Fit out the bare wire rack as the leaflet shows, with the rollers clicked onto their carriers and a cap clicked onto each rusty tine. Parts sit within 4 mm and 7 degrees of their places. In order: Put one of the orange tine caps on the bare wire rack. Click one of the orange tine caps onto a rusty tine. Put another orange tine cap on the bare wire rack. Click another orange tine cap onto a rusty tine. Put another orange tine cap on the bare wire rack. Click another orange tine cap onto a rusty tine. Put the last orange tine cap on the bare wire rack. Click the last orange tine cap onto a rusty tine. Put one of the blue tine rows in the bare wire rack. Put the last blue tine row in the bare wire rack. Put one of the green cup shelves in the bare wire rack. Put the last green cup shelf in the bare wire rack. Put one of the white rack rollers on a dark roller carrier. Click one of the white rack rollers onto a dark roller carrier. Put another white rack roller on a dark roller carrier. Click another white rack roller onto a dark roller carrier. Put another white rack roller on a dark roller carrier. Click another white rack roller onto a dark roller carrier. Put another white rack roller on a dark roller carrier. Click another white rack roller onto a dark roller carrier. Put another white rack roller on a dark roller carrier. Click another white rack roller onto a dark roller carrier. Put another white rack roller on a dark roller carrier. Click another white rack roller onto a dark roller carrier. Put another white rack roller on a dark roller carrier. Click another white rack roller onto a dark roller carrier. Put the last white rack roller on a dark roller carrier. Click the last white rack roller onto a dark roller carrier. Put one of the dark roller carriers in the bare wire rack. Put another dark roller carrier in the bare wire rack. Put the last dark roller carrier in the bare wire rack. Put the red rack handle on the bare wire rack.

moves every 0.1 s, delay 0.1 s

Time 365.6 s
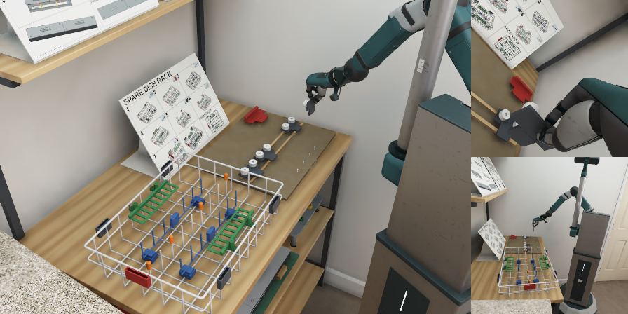C537 R566706613500594533426478564000t515540624i516555626m506545563e623596531

B482500519
B469499533
R496499497 B457498546
B447497556
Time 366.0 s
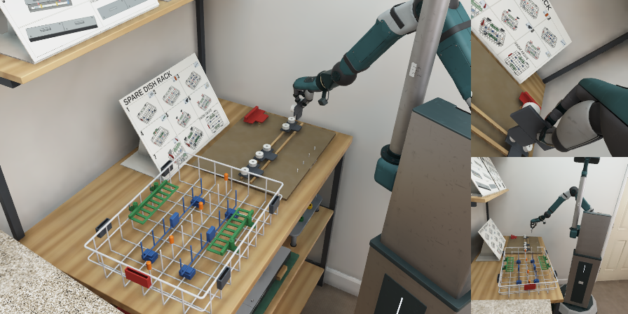C537 R550706602498594533422478559000t515540624i516555626m506545563e614596526

B440497563
B435496568
B432496572
R500499499 B432495572
